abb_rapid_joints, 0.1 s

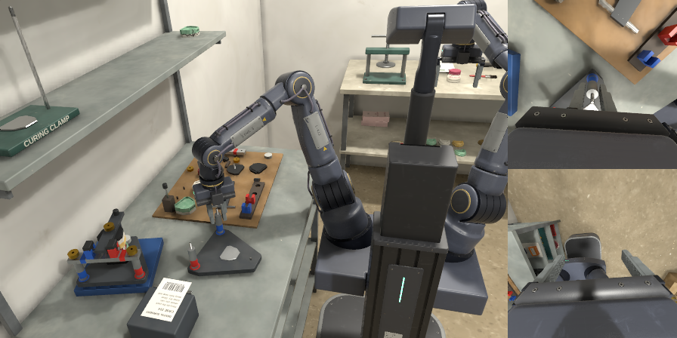R joints -24 19 7 55 -21 115 24, 418 -153 311, 0 0 -100, 0 -100 0, 110. L joints 13 7 -122 99 21 71 -105, -122 519 75, 0 0 -100, 56 -83 0, 26. Torso joints 355. Base. Camera -953 124 799, 81 26 -53, 27 -96 -7
T_ROB_R: MoveAbsJ [-24.4,18.9,7.4,55.4,-21.4,115.2,24.1], vmax, fine, tool0;
T_ROB_R: g_MoveTo 110.0;
T_ROB_L: MoveAbsJ [13.2,7.2,-122.2,98.9,21.2,71.4,-104.9], vmax, fine, tool0;
T_ROB_L: g_MoveTo 25.8;
Set_torso [355.0];
Set_base [0.0,0.0,0.0];

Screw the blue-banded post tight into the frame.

T_ROB_R: MoveAbsJ [-24.4,18.8,7.4,55.5,-21.4,115.2,24.1], vmax, fine, tool0;
T_ROB_L: MoveAbsJ [17.2,8.1,-119.0,98.8,22.4,71.8,-78.0], vmax, fine, tool0;
